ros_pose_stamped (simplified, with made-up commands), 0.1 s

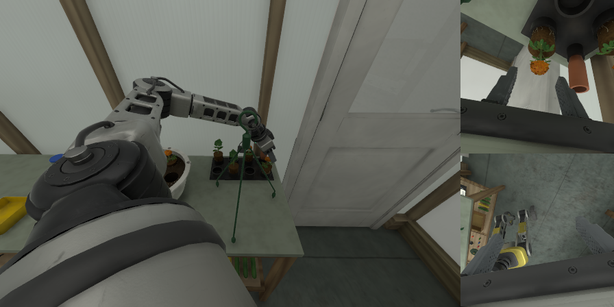R 348 -316 1317, 0 0 -100, 0 -100 0, 110. L 515 392 922, 48 -14 -86, 28 96 0, 59. Base. Head 55 38. Camera 89 71 1326, 45 64 -62, 82 -57 0
right_pose: {position: {x: 0.3485, y: -0.3161, z: 1.3169}, orientation: {x: 1.000, y: -0.001, z: 0.000, w: 0.000}}
right_gripper: {position: 0.1100}
left_pose: {position: {x: 0.5155, y: 0.3922, z: 0.9225}, orientation: {x: 0.138, y: 0.956, z: -0.036, w: 0.257}}
left_gripper: {position: 0.0587}
base: {forward: 0.0000, left: 0.0000, turn_left: 0.000}
head: {pan: 0.959, tilt: 0.664}

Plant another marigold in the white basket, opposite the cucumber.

right_pose: {position: {x: 0.3487, y: -0.3157, z: 1.3167}, orientation: {x: 1.000, y: -0.001, z: 0.000, w: 0.000}}
left_pose: {position: {x: 0.5147, y: 0.3927, z: 0.8925}, orientation: {x: 0.138, y: 0.956, z: -0.036, w: 0.257}}
